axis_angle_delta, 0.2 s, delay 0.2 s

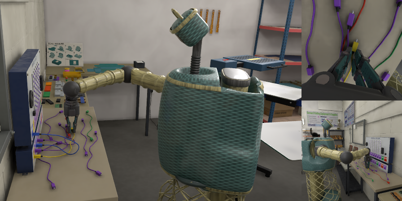R 695 -115 26, 3 -5 -100, -91 -42 -1, 12. Base. Camera 46 1353 694, 14 -95 -30, -99 -16 5

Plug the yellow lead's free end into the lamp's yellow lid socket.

position: -0.4 -0.1 0.2; rotation: -0.94 0.24 0.22 0.1; gripper: 0.0
base: 0.0 0.0 0.0
